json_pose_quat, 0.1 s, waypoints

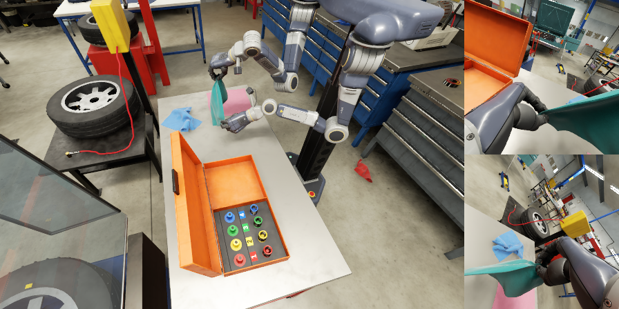R 512 -102 299, 4 -35 -93, 90 -40 19, 0, tips 16 44 122, 23 57 125, 6 55 124, -10 43 56, -22 41 51. L 520 10 126, 47 -65 -60, -81 -58 0, 0, tips 14 -35 126, 21 -48 125, 7 -50 127, -11 -43 56, -22 -42 51. Base. Camera 670 765 817, -16 -62 -77, -97 26 -1
{"right": {"position": [0.512, -0.102, 0.299], "rotation": [0.164, 0.832, 0.524, -0.078], "gripper": 0.000, "thumb": [0.016, 0.044, 0.122], "index": [0.023, 0.057, 0.125], "middle": [0.006, 0.055, 0.124], "ring": [-0.010, 0.043, 0.056], "little": [-0.022, 0.041, 0.051]}, "left": {"position": [0.520, 0.010, 0.126], "rotation": [0.205, 0.794, -0.408, 0.401], "gripper": 0.000, "thumb": [0.014, -0.035, 0.126], "index": [0.021, -0.048, 0.125], "middle": [0.007, -0.050, 0.127], "ring": [-0.011, -0.043, 0.056], "little": [-0.022, -0.042, 0.051]}, "base": [0.000, 0.000, 0.000]}

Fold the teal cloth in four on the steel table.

{"right": {"position": [0.511, -0.101, 0.291], "rotation": [0.138, 0.818, 0.556, -0.060], "thumb": [0.018, 0.064, 0.112], "index": [0.021, 0.045, 0.120], "middle": [0.005, 0.046, 0.119], "little": [-0.021, 0.042, 0.052]}, "left": {"position": [0.517, 0.027, 0.133], "rotation": [0.203, 0.791, -0.460, 0.347], "thumb": [0.019, -0.070, 0.111], "index": [0.019, -0.035, 0.119], "middle": [0.004, -0.033, 0.117], "ring": [-0.011, -0.043, 0.055], "little": [-0.021, -0.041, 0.051]}}
